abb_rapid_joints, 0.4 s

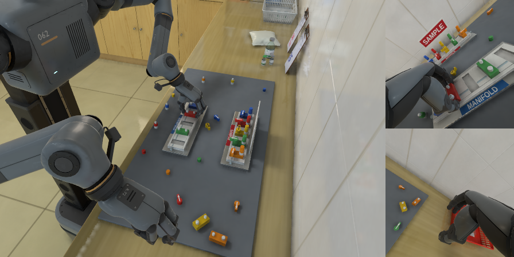R joints 25 64 -14 110 54 -76 30, 610 -351 252, 0 0 -100, 100 3 0, 60, tips 17 9 123, 27 85 125, 6 85 125, -13 40 66. L joints 43 81 -90 134 7 -60 102, 444 217 53, 0 2 -100, -99 -10 0, 43, tips 17 -15 124, 26 -75 124, 6 -74 124, -14 -43 56. Torso joints 700. Base. Camera 786 -546 755, -29 66 -69, 92 40 0
T_ROB_R: MoveAbsJ [24.7,64.1,-13.7,109.9,53.7,-75.9,30.1], vmax, fine, tool0;
T_ROB_R: g_MoveTo 60.0;
T_ROB_R: Set_thumb [16.9,8.5,123.4];
T_ROB_R: Set_index [27.0,84.9,124.8];
T_ROB_R: Set_middle [5.6,85.1,124.5];
T_ROB_R: Set_ring [-13.1,39.9,66.4];
T_ROB_L: MoveAbsJ [42.9,81.4,-89.7,133.6,6.7,-60.3,102.0], vmax, fine, tool0;
T_ROB_L: g_MoveTo 43.5;
T_ROB_L: Set_thumb [16.9,-14.7,123.5];
T_ROB_L: Set_index [26.1,-74.9,124.5];
T_ROB_L: Set_middle [5.6,-74.5,124.3];
T_ROB_L: Set_ring [-13.6,-42.8,56.1];
Set_torso [699.8];
Set_base [0.0,0.0,0.0];

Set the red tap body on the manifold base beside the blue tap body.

T_ROB_R: g_MoveTo 59.7;
T_ROB_R: Set_thumb [16.6,8.4,123.4];
T_ROB_R: Set_index [26.9,84.7,124.8];
T_ROB_R: Set_middle [5.6,84.7,124.6];
T_ROB_R: Set_ring [-13.0,40.3,66.3];
T_ROB_L: MoveAbsJ [42.8,81.3,-89.7,133.6,6.6,-60.3,102.1], vmax, fine, tool0;
T_ROB_L: g_MoveTo 49.3;
T_ROB_L: Set_thumb [17.4,-11.3,123.6];
T_ROB_L: Set_index [26.2,-78.0,124.7];
T_ROB_L: Set_middle [5.6,-77.4,124.2];
T_ROB_L: Set_ring [-13.4,-42.9,56.1];
